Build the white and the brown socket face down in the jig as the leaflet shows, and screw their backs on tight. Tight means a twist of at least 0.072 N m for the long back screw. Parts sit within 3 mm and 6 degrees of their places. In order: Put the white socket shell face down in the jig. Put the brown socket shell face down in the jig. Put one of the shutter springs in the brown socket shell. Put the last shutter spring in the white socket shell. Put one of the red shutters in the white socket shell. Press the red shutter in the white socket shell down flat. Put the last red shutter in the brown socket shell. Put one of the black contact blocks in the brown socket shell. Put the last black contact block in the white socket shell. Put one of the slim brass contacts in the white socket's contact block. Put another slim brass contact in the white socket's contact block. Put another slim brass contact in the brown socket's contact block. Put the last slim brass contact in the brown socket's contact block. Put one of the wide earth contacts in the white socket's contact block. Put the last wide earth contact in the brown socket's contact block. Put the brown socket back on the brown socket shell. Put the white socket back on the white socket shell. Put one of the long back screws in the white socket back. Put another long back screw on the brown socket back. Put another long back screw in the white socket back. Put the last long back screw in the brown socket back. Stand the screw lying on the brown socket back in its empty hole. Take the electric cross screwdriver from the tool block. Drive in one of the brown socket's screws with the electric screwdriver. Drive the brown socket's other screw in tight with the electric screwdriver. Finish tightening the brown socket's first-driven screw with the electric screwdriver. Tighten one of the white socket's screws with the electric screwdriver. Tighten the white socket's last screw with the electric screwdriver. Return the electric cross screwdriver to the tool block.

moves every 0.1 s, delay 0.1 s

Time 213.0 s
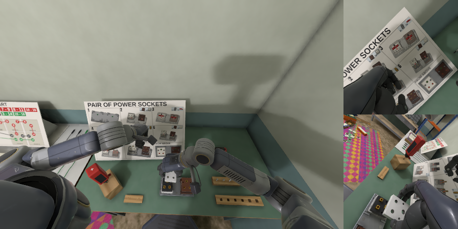C544 R493642298500600500400500507046t515514624i523576625m506576625r490542557l478542551e589613273 L463618327500600500484500401004t517467607i518439608m506457574r490460566l479461560e384586286

R492530490e496508492
R497527495e500506491
R500516499t500515498m501493499r500501499
hold
hold
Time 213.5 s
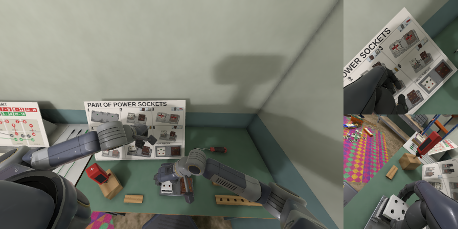C544 R489655295500600500400500503046t514515624i524576625m507576625r490543556l478542551e586617270 L463618327500600500484500401004t517467607i518439608m506457574r490460566l479461560e384586286

hold
R501503499500501500500
R501506499
R501505499500501501500
hold
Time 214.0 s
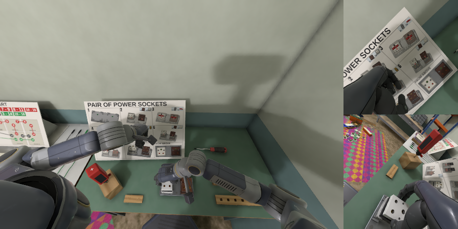C544 R490657295500600500400500504046t514515624i524575625m507576626r490543556l478542551e587618269 L463618327500600500484500401004t517467607i518439608m506457574r490460566l479461560e384586286

hold
Rt502515498m499492498
hold
hold
hold
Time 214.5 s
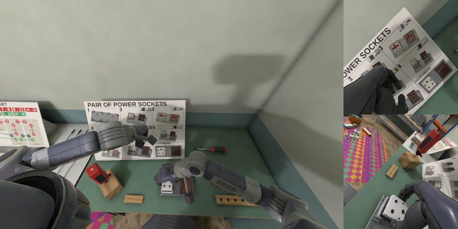C544 R490657295499600500400499505046t515515624i524575625m507576626r490543556l478542551e587618268 L463618327500600500484500401004t517467607i518439608m506457574r490460566l479461560e384586286

R501500499
hold
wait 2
R501504499
R501507499
R500505498
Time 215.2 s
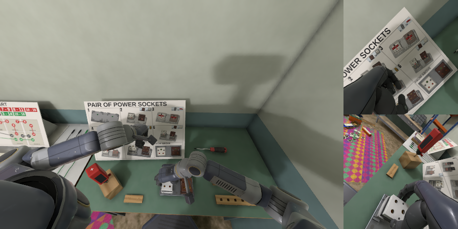C544 R490658295499600500400499505046t515515624i524576625m507576626r490543556l478542551e587618267 L463618327500600500484500401004t517467607i518439608m506457574r490460566l479461560e384586286

hold
hold
R501500499
Rt501511499i499494499m500494499
Rt500504500i500498500m500498500
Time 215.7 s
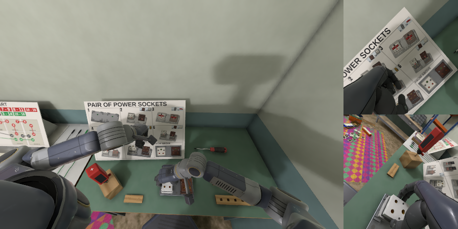C544 R490659294499600500400499505046t515514624i524576625m507576625r490543556l478542551e587619267 L463618327500600500484500401004t517467607i518439608m506457574r490460566l479461560e384586286

Rt500499500i500501500m500501500
Rt500498500i500502500m500502500
Rt500497500i500503500m500503500
Rt500496500i500504500m500504500
Ri500506500m500506500r500498504l501498502
Rr500499503l500499503
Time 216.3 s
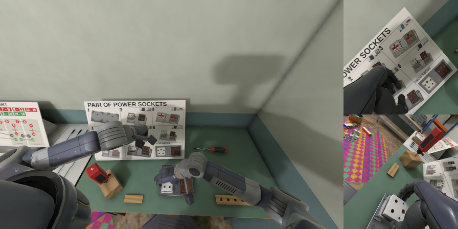C544 R490659294499600500400499505054t515511624i524579625m507580626r490543556l478542551e587619267 L463618327500600500484500401004t517467607i518439608m506457574r490460566l479461560e384586286

Rr500498507l500498506
hold
R500498499r500500504l500500503
R500487499r500500502l501500502
R500476499t500501500r500500502
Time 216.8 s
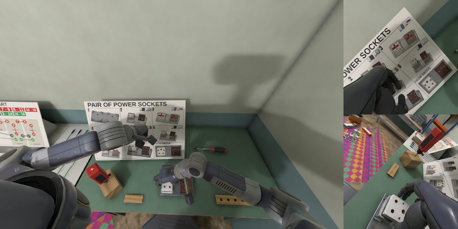C544 R490659294499600500400499505060t515509624i524584625m507584626r490541564l478539558e587619267 L463618327500600500484500401004t517467607i518439608m506457574r490460566l479461560e384586286

R500471499
R501473499l500500501
R501483499
hold
hold
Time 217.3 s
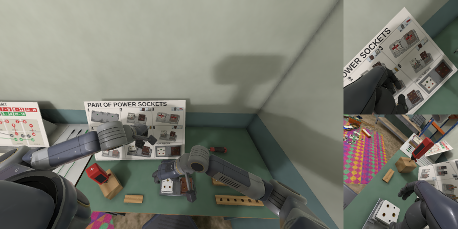C544 R490647294499600500400499505059t515509624i524584625m507584626r490541566l479539559e587616272 L463618327500600500484500401004t517467607i518439608m506457574r490460566l479461560e384586286

hold
B497501500
B486503500
B472507500
B459510500
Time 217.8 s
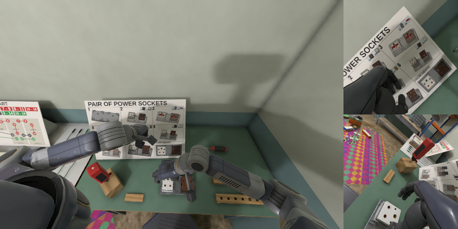C544 R489647293499600499400499505059t515509624i524584625m507584626r490541566l479539560e586616271 L463618326500600499484499401004t517467607i518439608m506457574r490460566l479461560e383586285

B449512500
B444513500
B444514500
B449513500
B457510500
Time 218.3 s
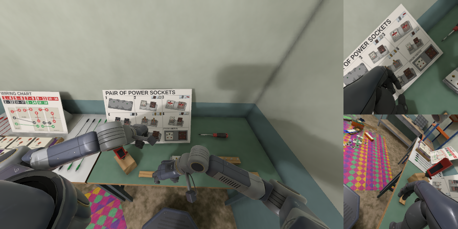C544 R490646295499600500400499505059t515509624i524584625m507584626r490541566l479539560e588616276 L463617327500600500484500401004t517467607i518439608m506457574r490460566l479461560e385586290

B469507500
R502500501500500500500 B483504500
hold
hold
hold
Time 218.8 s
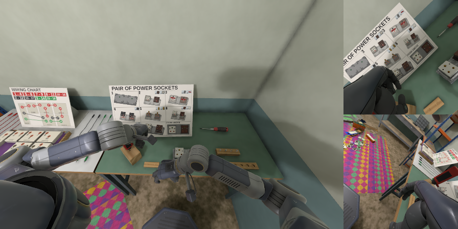C544 R489647295499600500400499505059t515509624i524584625m507584626r490541566l479539560e585616272 L463618327500600500484500401004t517467607i518439608m506457574r490460566l479461560e382586286

hold
hold
hold
hold
hold
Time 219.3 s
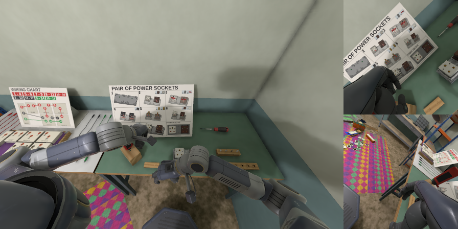C544 R489646294499600500400499505059t515509624i524584625m507584626r490541566l479539560e585616271 L463617326500600500484500401004t517467607i518439608m506457574r490460566l479461560e382586285

hold
hold
R511498505500505500500t500508500i500492500m500491500
R524497513500510500500t500512500i500488500m500488500
R534496518500514500500t500511500i500488500m500487500
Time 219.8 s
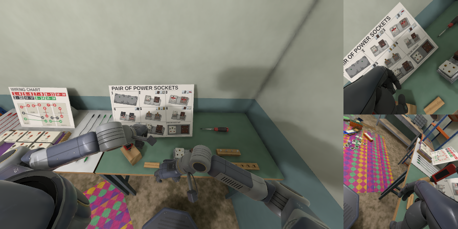C544 R491646295499600500400499508056t515511624i524582625m507582626r490541566l479539560e587616270 L463617326500600500484500401004t517467607i518439608m506457574r490460566l479461560e383586285

R538495521500517500500t500510500i500488500m500487500
R540495522500518499500t500510500i500495500m500494500
R539496522500518499500t500508500i500494500m500495499
R537496521500518499500t500504500
R536497520500518499500t500501499i500498499m500497499
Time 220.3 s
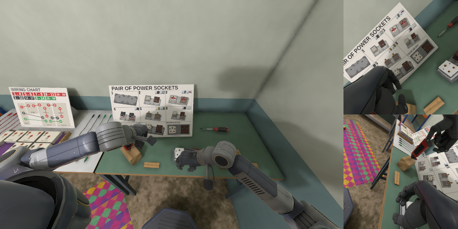C544 R514644308499600500409499541021t515529625i524565626m507565625r490541566l479539560e596616256 L463617326500600500484500401004t517467607i518439608m506457574r490460566l479461560e382586285

R536497520500517499500t501506498i500496499m499496499r500500499l500500499e509496484
R536498520500516500500t500502500i500498500m500499500r499500500l501500500e508496487
R539499522500516500500t500506499i499496500m500498500r500500499l500500499e507496488
R542499524500516499500t501510498i499495499m500496499r500500497l500500497
R543500524500516499500t500497501i500502501m500502501r500500501l500500501
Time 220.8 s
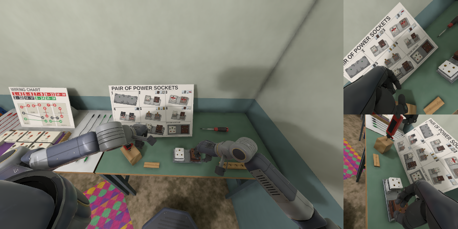C544 R535642320499600500426500568011t515534623i523560625m506561625r490540565l479539559e601614246 L463617326500600500484500401004t517467607i518439608m506457574r490460566l479461560e382587285

R543501524500517500500i501504501m500503501
R543501524500518500500r500500502l500500502
R542502523500518499500
R539505522501518499500
R536508521501517499500e501498502
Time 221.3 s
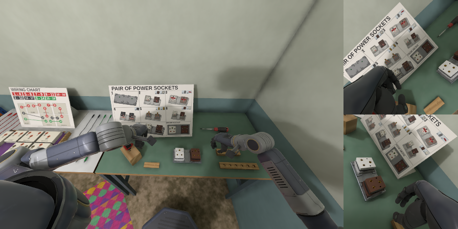C544 R557643332499600499449500586017t515530625i524563626m506563625r490540566l478539560e602613243 L463617326500600500484500401004t517467607i518439608m506457574r490460566l479461560e382586285

R528516516500513499500e500500502
R519523511500508499500
R509527505
R503525501501501500500
R500516499
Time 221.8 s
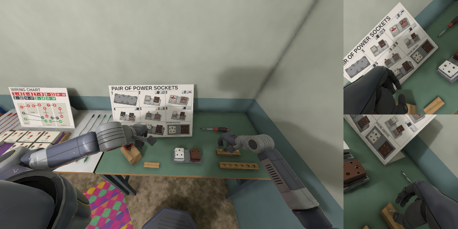C544 R571655340500600499468501595018t515530625i524563626m506563625r490540566l478539560e601615242 L463617326500600500484500401004t517467607i518439608m506457574r490460566l479461560e382586285

hold
hold
hold
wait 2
R497499499
hold
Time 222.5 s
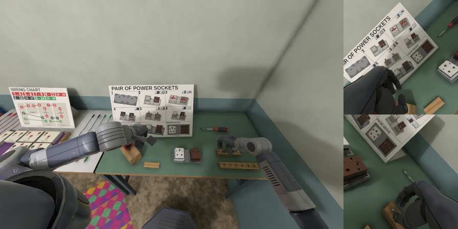C544 R571657340500600500468500595018t515530625i524563626m506563625r490540566l478539560e599617241 L463617326500600500484500401004t517467607i518439608m506457574r490460566l479461560e382586285

hold
hold
R500505499
R500511499
R500514499
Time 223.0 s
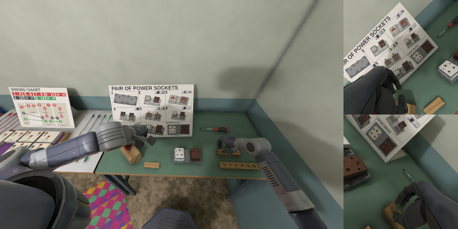C544 R571659340500600500468500595018t515530625i524563626m506563625r490540566l478539560e599617241 L463617326500600500484500401004t517467607i518439608m506457574r490460566l479461560e382586285

R499513499
R499508499
hold
hold
Rt500505500i500495500m500496500
Rt500506500i500494500m500495500
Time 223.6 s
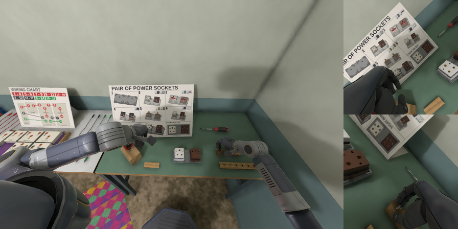C544 R571663340500600500468500595018t515530625i524563626m506563625r490540566l478539560e597619240 L463617326500600500484500401004t517467607i518439608m506457574r490460566l479461560e382586285

Rt500506500i500493500m500495500
Rt500506500i500493500m500495500
R499499499t500506500i500493500m500495500
R499495499t500506499m500494499
R499489499t500503499i499496499m500498499
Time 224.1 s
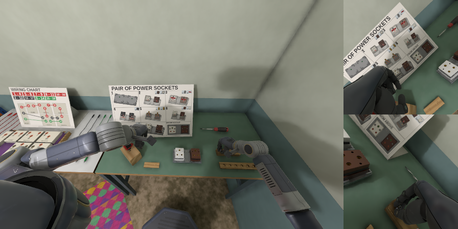C544 R571663340500600500468500595000t515539625i524553626m506555626r490540566l478539560e597619240 L463617326500600500484500401004t517467607i518439608m506457574r490460566l479461560e382586285

R499483499t500503499i499497499r500500499l501500499e509492506
R498481499
R498488499m500499500r500500499l500500499
Rr500500499l500500499
R499499500
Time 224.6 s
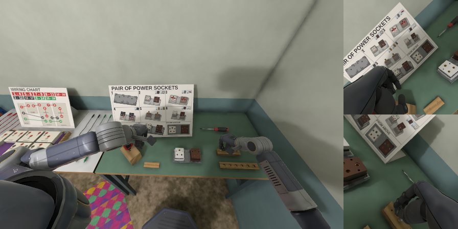C544 R571656340500600500468500595000t515540624i524551626m506554625r490540565l479539559e600616241 L463617326500600500484500401004t517467607i518439608m506457574r490460566l479461560e382586285

hold
R497498499
R486495497500500499500
R472491496
R459487496499500498500
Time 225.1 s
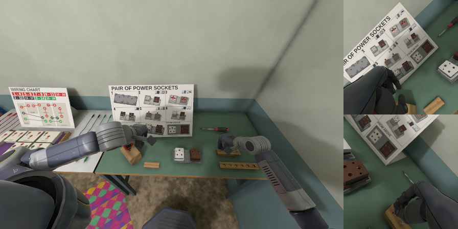C544 R567655340500600500468500595000t515541624i524551626m506553625r490540564l479539558e599616242 L462617326500600500484500401004t517467607i518439608m506457574r490460566l479461560e382586285

R451484496499500498500
R448483495500500498500
R447485495500500498500e491499530
R447486495499500498500e489496535
R447487495499500498500e485496537
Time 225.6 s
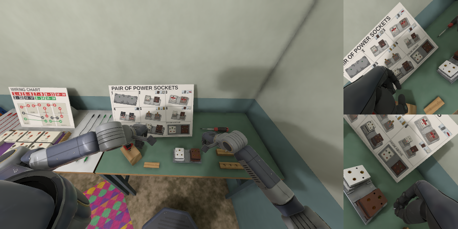C544 R541647338504600499468502595000t515541624i524551626m506553625r490540564l479539558e595618253 L463617326500600500484500401004t517467607i518439608m506457574r490460566l479461560e382586285

R447489495500500498500e481497537
R448491495500500498500e478496537
R451497495e476496533
R457506495500500499500e476498525
R472517497500500499500
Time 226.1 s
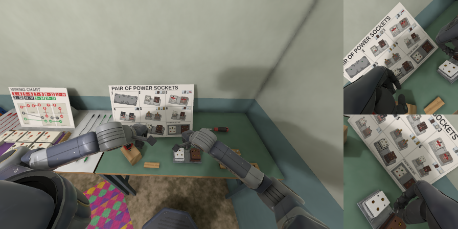C544 R514643335507600498469504595000t515541624i524551626m506553625r490540564l479539558e584616273 L463617326500600500484500401004t517467607i518439608m506457574r490460566l479461560e383586285

R488522498
R497516498
hold
hold
hold
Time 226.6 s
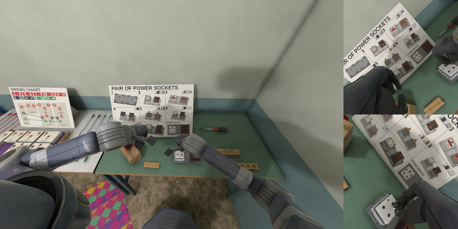C544 R509650335508600498469504595000t515541624i524551626m506553625r490540564l479539558e579618274 L463617326500600500484500401004t517467607i518439608m506457574r490460566l479461560e382586285

R503502501
R508503503
R506503502
R502502501
R500502501
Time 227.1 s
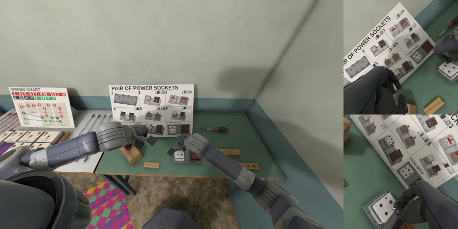C544 R511651336508600498469504595000t515541624i524551626m506553625r490540564l479539558e581618272 L463617326500600500484500401004t517467607i518439608m506457574r490460566l479461560e382586285

R499502501
R499502499
R499502498
R499501499
hold
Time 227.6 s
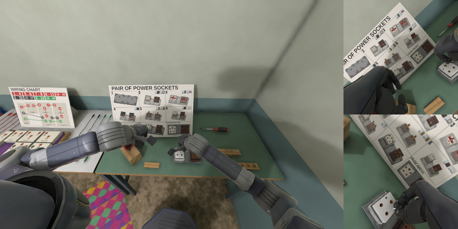C544 R512652336508600498469504595000t515541624i524551626m506553625r490540564l479539558e581619272 L463617326500600500484500401004t517467607i518439608m506457574r490460566l479461560e382586285

hold
hold
R499503499
R499506498
R499507498
